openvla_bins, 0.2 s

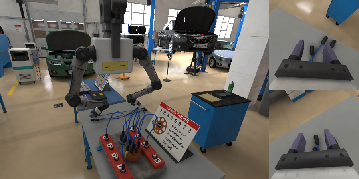R -427 251 1427, -78 61 14, -12 -37 92, 59. L 33 167 1680, 48 40 78, 76 27 -60, 59. Base. Camera 849, 4 -93 -37

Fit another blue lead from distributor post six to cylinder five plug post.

128 129 128 128 126 127 159 127 130 129 128 125 126 159 128 128 128
